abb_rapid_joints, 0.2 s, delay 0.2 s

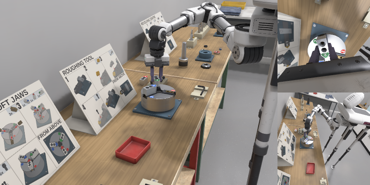R joints 53 107 -89 124 -76 81 129, 630 71 129, 0 1 -100, -85 -52 -1, 28. Torso joints 634. Base. Camera 165 1300 688, 37 -82 -43, -91 -41 -1
MoveAbsJ [53.1,106.8,-89.3,124.1,-75.6,80.8,128.5], vmax, fine, tool0;
g_MoveTo 27.8;
Set_torso [634.5];
Set_base [0.0,0.0,0.0];

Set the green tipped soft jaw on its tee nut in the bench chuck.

MoveAbsJ [53.4,106.7,-89.4,124.4,-75.8,80.6,128.6], vmax, fine, tool0;
g_MoveTo 0.0;
Set_base [-0.2,0.2,0.0];
